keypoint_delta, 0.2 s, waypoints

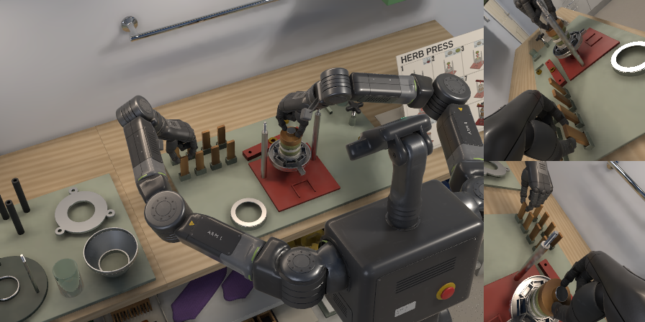R 121 1265 1255, 0 100 0, -82 0 58, 15, tips 15 26 124, 15 67 125, 7 45 63, -10 43 56, -22 41 51. L -169 1338 1225, 0 100 0, -91 0 -43, 8, tips 15 -32 125, 15 -66 126, 6 -43 75, -10 -40 66, -21 -39 60. Base. Camera 1434, -1 74 67, 100 1 0

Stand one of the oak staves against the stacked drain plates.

R501485500515500489486500510t500487500i500512500m500500506r500498506l501498505 L500500500507500503493500497t501494498i501506498m500500497r500500497l501500497 B500500500
